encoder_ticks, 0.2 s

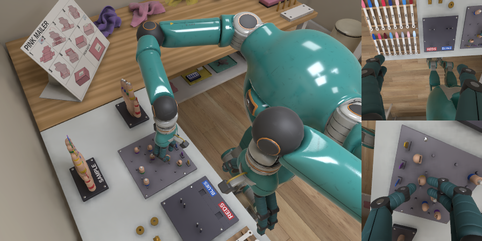R joints 107 49 -79 106 -90 84 -129, 460 -59 51, 0 -1 -100, 87 49 -1, 19, tips 0 -19 145, 12 17 146, -12 17 147. L joints 127 87 -67 113 -61 107 -30, 411 255 302, 0 0 -100, 0 -100 0, 126, tips 0 75 145, 12 -74 147, -12 -74 147. Torso joints 401. Base. Camera 641 397 851, -28 -55 -79, -90 44 1
3268,2600,1150,3254,1021,3003,586,19,0,-19,145,12,17,146,-12,17,147,3488,3033,1284,3328,1352,3261,1708,126,0,75,145,12,-74,147,-12,-74,147,401,0,0,2048

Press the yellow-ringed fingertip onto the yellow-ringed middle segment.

3267,2597,1144,3258,1012,3004,588,19,0,-18,145,12,18,147,-12,17,146,3488,3033,1284,3328,1352,3261,1708,126,0,75,145,12,-74,147,-12,-74,147,401,0,0,2048
